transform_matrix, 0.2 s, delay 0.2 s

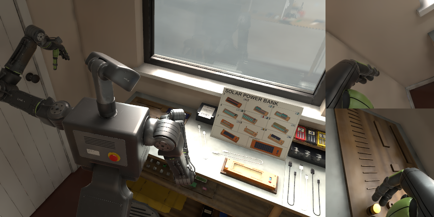R 411 -132 37, 2 2 -100, 79 61 3, 23, tips 14 28 125, 24 65 126, 7 65 125, -10 40 66, -21 40 59. L 401 446 394, 0 0 -100, -100 0 0, 96, tips 15 12 123, 21 -106 124, 4 -106 125, -13 -107 122, -28 -104 102. Base. Camera -596 -346 1006, 77 17 -62, 24 -97 3
right matrix: -0.612 0.791 0.021 0.411 0.791 0.611 0.021 -0.132 0.003 0.029 -1.000 0.037; gripper: 0.023; thumb: 0.014 0.028 0.125; index: 0.024 0.065 0.126; middle: 0.007 0.065 0.125; ring: -0.010 0.040 0.066; little: -0.021 0.040 0.059
left matrix: 0.001 -1.000 -0.002 0.401 -1.000 -0.001 -0.001 0.446 0.001 0.002 -1.000 0.394; gripper: 0.096; thumb: 0.015 0.012 0.123; index: 0.021 -0.106 0.124; middle: 0.004 -0.106 0.125; ring: -0.013 -0.107 0.122; little: -0.028 -0.104 0.102
base: 0.000 0.000 0.000

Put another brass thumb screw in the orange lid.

right matrix: -0.612 0.790 0.021 0.411 0.791 0.612 0.020 -0.132 0.003 0.029 -1.000 0.037; gripper: 0.009; thumb: 0.015 0.036 0.125; index: 0.024 0.057 0.126; middle: 0.007 0.058 0.125
left matrix: 0.000 -1.000 -0.001 0.402 -1.000 0.000 0.000 0.447 0.000 0.001 -1.000 0.394
